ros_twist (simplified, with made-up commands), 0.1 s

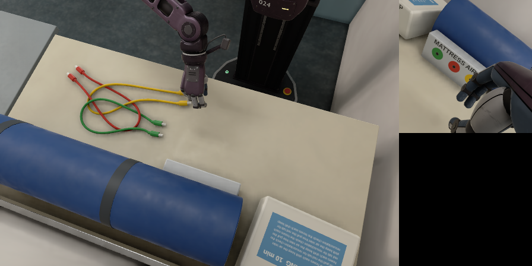R 454 -99 172, 1 18 -98, 99 15 4, 21, tips 13 23 104, 20 57 105, 5 57 104, -8 34 55, -18 33 50. Base. Camera 760 49 898, -27 -16 -95, -37 93 -5

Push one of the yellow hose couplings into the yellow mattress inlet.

twist: {linear: {x: -0.003, y: -0.243, z: -0.124}, angular: {x: 0.22, y: -0.06, z: 0.16}}
gripper: {position: 0.021}
thumb: {thumb_x: 0.003, thumb_y: -0.064, thumb_z: 0.010}
index: {index_x: -0.002, index_y: 0.041, index_z: 0.006}
middle: {middle_x: 0.000, middle_y: 0.035, middle_z: 0.010}
ring: {ring_x: 0.000, ring_y: 0.000, ring_z: 0.017}
little: {little_x: 0.000, little_y: -0.010, little_z: 0.007}
cmd_vel: {linear: {x: 0.000, y: 0.000}, angular: {z: 0.00}}
